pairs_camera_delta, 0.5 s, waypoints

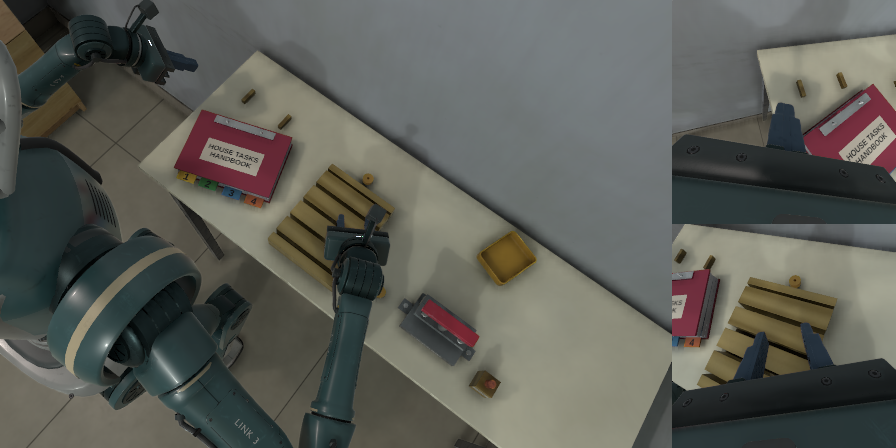R 36 -2 912, 0 -43 90, 99 11 6, 42. L -308 -337 980, 58 -6 81, 47 84 -27, 0. Base. Camera 1755, 6 -33 -94

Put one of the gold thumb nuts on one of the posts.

R: position x=+50 y=+102 z=-17 rotation rx=-4.3 ry=+9.8 rz=+26.0 | L: position x=+0 y=+0 z=+0 grip=+1 | base forward=+0 left=+0 turn_left=+0.0
